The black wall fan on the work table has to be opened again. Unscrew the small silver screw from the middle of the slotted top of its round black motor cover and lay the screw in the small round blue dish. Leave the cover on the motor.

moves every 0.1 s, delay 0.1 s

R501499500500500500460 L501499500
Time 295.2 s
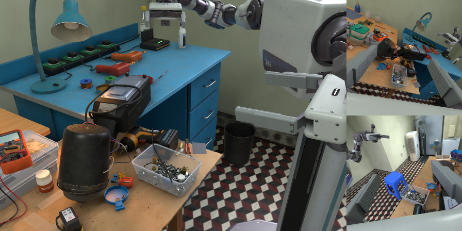C529 R493553489501514401400497498104e549565587 L533554363422513561559480579104e634588330

R498501497501502498460
R494504492502504496460
R489509484503507493460
R483512478504510490460e490485499
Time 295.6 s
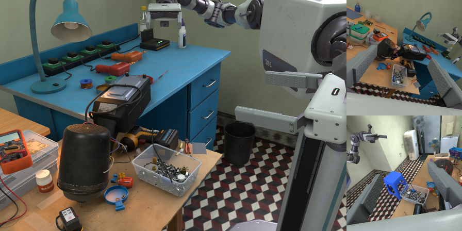C529 R491554486498516401400502503080e548563587 L533554363422513561559480579104e634588330

R479514475505511488460e478498492
R477515473506511488460e468515484
R476517471507511488460e461520478 L501500501
R475520467509511487460e453517471
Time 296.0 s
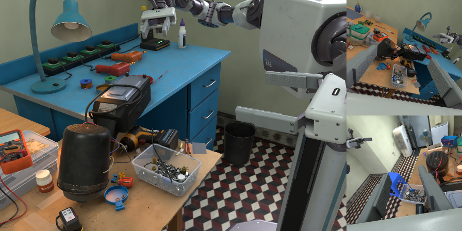C529 R483560476488523403402516516049e541563585 L533554363422513561559480579104e634588330

R473522465510510487467
R472523463512510487500
R471525461513510487500
R471525461514509487500
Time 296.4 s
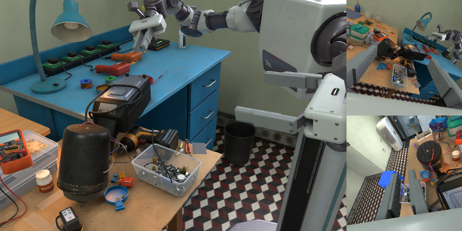C529 R470570461481541411411531534011e517569567 L532554363422513561558480579104e634588330

R472527461515508488500e451486447
R473526461516508489500e457473450
R473527462516508489500e462464451
R473527465517507490500e467460449
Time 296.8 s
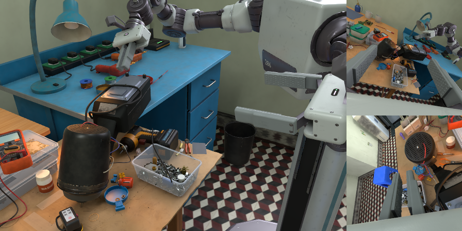C529 R460579447480559422419536547011e503565552 L532554363422513561559480579104e634588330

R474528467518507491500e472459445
R476527469518506493500e475461439 Le499500499
R478527471519506494500e481462435
R480525475519505494500e487461432
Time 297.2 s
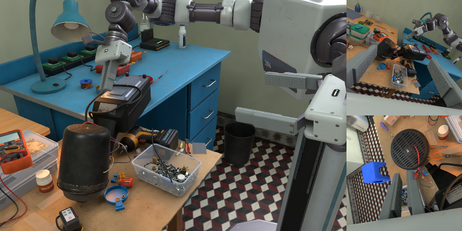C529 R449592432483580442429531563011e490546525 L533554362422513561559480579104e634588330

R483525479519505495500e493465429
R487521485517505497500e499470436
R491517490515504498500e503477444
R493514494510503499500e504487459
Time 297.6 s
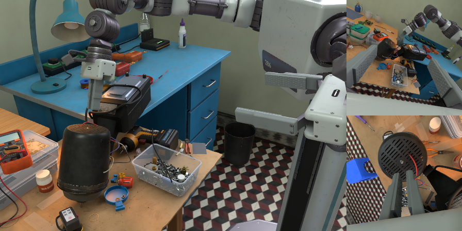C529 R444600425485591461434520572011e488536506 L533555362422513561559480579104e634588330

R495513494504505498500
R498509497498522493500
R500504499494541486500e500506492
R501501501492552482500e500503494
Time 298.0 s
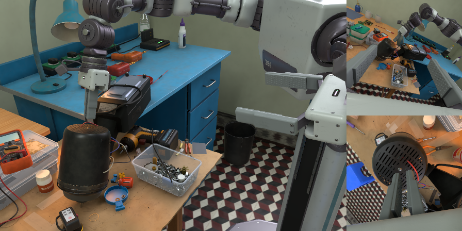C529 R442605423485593468451522584011e489534494 L533555362422513561559480579104e634588330

R501501501492555481500e501501495
R502501500491556481500e500502496
R501500500491556481500e500502496
R501500501491556481500e500502497
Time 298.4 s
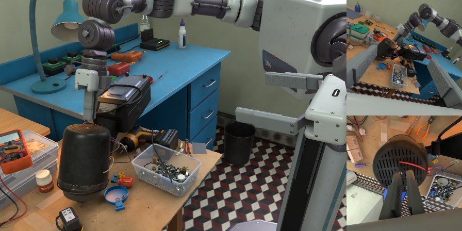C529 R442605422485594468526535590011e489535494 L533554362422513561559480579104e634588330

R501501502491556481500e500502497
R501501501491555481500e501499497
R501500501491555481500
R501500501491555481500e500501495
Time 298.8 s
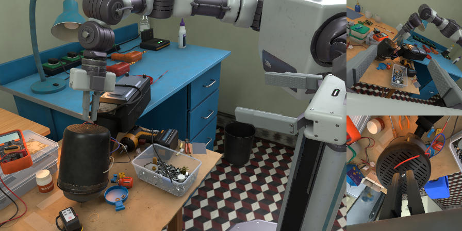C529 R441606422485593467591526532011e489535494 L533555362422513561559480579104e634588330

R501500501491556481500e500500496
R501500501492555481500
R501500501491555481500e500503495
R502501501491556481500e500502496
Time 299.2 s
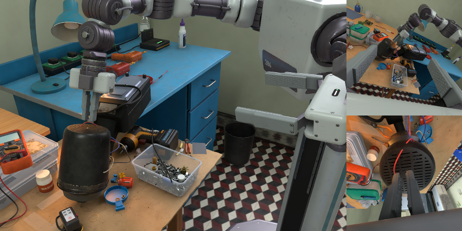C529 R441606422485594468591499458011e489536493 L533554362422513561559480579104e634588330

R501501501491555481500e500502496
R502501501491556481500e500501496
R501501501491555481500
R501500501491556481500
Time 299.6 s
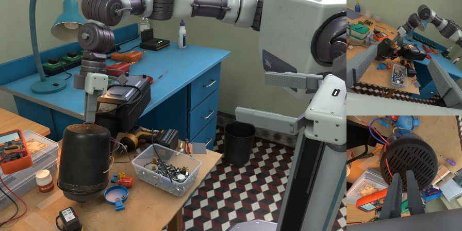C529 R441607422485593468534474410011e489536493 L533554362422513561559480579104e634588330

R501501501492552482500
R501500501495534488500
R502500501497515495500
hold
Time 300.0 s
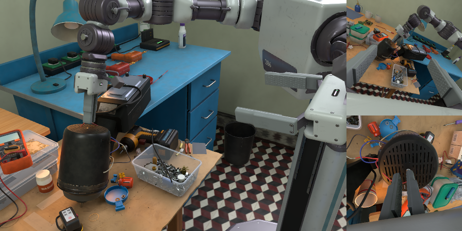C529 R441607422486594468483466408011e489540492 L533555362422513561559480579104e634588330

hold
R501499502
L501499501
hold
R502499502
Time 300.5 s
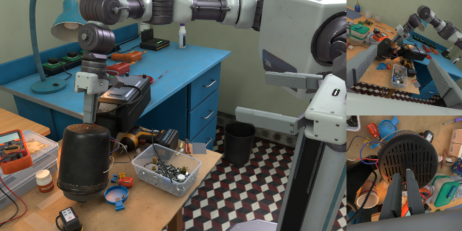C529 R441607422485593467482465408011e488540493 L533554362422513561559480579104e634588330

R502498503
hold
hold
hold
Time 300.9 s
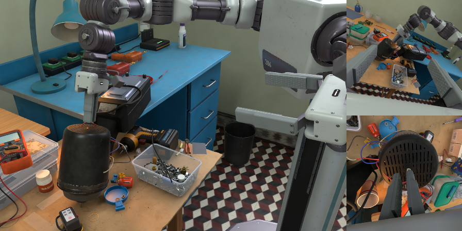C529 R442607422485593467482465408011e488540493 L533554362422513561559480579104e634588330

hold
R501500500
R501501499
R502502497
R502502497
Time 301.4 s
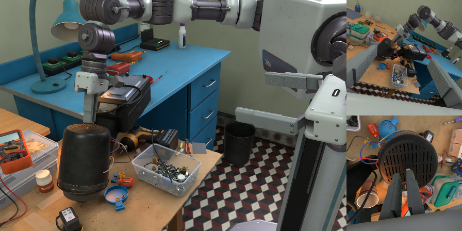C529 R441607422485593467483465408011e488540492 L533554362422513561559480579104e634588330

R501501497
R501501498501500499500
R501501497
R501501497
